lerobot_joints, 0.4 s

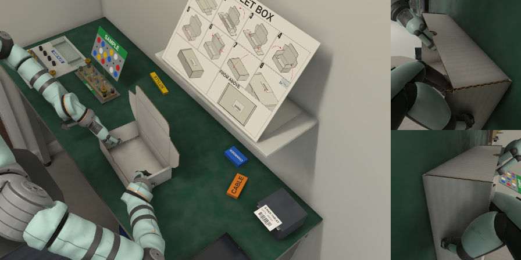R joints 40 52 -74 106 11 -28 7, 447 -119 25, 68 -4 -73, 5 100 -1, 3, tips 12 30 103, 18 46 104, 3 46 105. L joints 53 54 -86 109 13 -29 19, 440 105 44, 62 1 -78, -2 100 0, 21, tips 12 -21 104, 17 -46 103, 3 -62 104. Torso joints 298. Base. Camera 11 -763 1216, 45 47 -76, 77 -63 6
{"right_j1.pos": 39.9, "right_j2.pos": 52.0, "right_j3.pos": -74.2, "right_j4.pos": 106.0, "right_j5.pos": 11.3, "right_j6.pos": -28.1, "right_j7.pos": 6.7, "right_grip.pos": 4, "right_thumb_x.pos": 12.2, "right_thumb_y.pos": 29.6, "right_thumb_z.pos": 103.3, "right_index_x.pos": 17.8, "right_index_y.pos": 45.7, "right_index_z.pos": 103.7, "right_middle_x.pos": 2.6, "right_middle_y.pos": 45.6, "right_middle_z.pos": 104.5, "left_j1.pos": 52.9, "left_j2.pos": 54.2, "left_j3.pos": -86.4, "left_j4.pos": 109.4, "left_j5.pos": 12.6, "left_j6.pos": -28.7, "left_j7.pos": 19.4, "left_grip.pos": 26, "left_thumb_x.pos": 12.1, "left_thumb_y.pos": -20.8, "left_thumb_z.pos": 103.5, "left_index_x.pos": 17.1, "left_index_y.pos": -45.8, "left_index_z.pos": 103.5, "left_middle_x.pos": 3.3, "left_middle_y.pos": -62.1, "left_middle_z.pos": 103.6, "t1.pos": 298.0, "forward.pos": 0.0, "left.pos": 0.0, "turn_left.pos": 0.0}

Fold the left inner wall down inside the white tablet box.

{"right_j1.pos": 39.7, "right_j2.pos": 51.4, "right_j3.pos": -74.2, "right_j4.pos": 105.1, "right_j5.pos": 10.4, "right_j6.pos": -26.9, "right_j7.pos": 6.3, "right_grip.pos": 0, "right_thumb_x.pos": 16.5, "right_thumb_y.pos": 61.5, "right_thumb_z.pos": 86.4, "right_index_x.pos": 16.4, "right_index_y.pos": 30.5, "right_index_z.pos": 95.6, "right_middle_x.pos": 4.1, "right_middle_y.pos": 38.1, "right_middle_z.pos": 100.0, "left_j1.pos": 49.5, "left_j2.pos": 53.1, "left_j3.pos": -84.7, "left_j4.pos": 106.3, "left_j5.pos": 5.0, "left_j6.pos": -27.0, "left_j7.pos": 18.4, "left_grip.pos": 0, "left_thumb_x.pos": 14.3, "left_thumb_y.pos": -47.9, "left_thumb_z.pos": 93.5, "left_index_x.pos": 17.4, "left_index_y.pos": -36.7, "left_index_z.pos": 99.2, "left_middle_x.pos": 3.3, "left_middle_y.pos": -62.7, "left_middle_z.pos": 103.8, "t1.pos": 298.0, "forward.pos": -0.1, "left.pos": 0.1, "turn_left.pos": 0.0}
